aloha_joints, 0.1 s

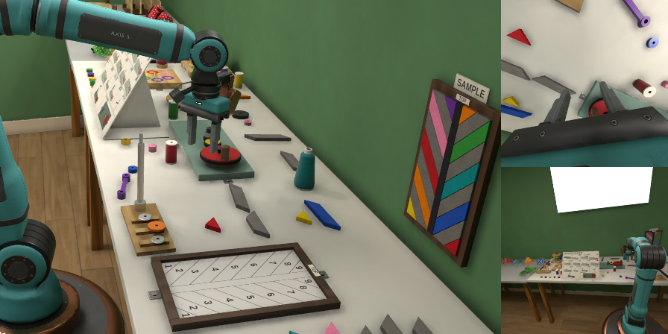R joints 28 -16 116 0 80 -47, 437 -202 125, 0 0 -100, -32 95 0, 55. Base. Camera -343 -1340 690, 58 71 -41, 79 -60 8
[0.495, -0.280, 2.033, 0.004, 1.390, -0.826, 0.50, 0.000, 0.000, 0.000]

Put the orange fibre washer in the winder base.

[0.572, -0.306, 2.058, 0.005, 1.390, -0.494, 0.50, 0.000, 0.000, 0.000]
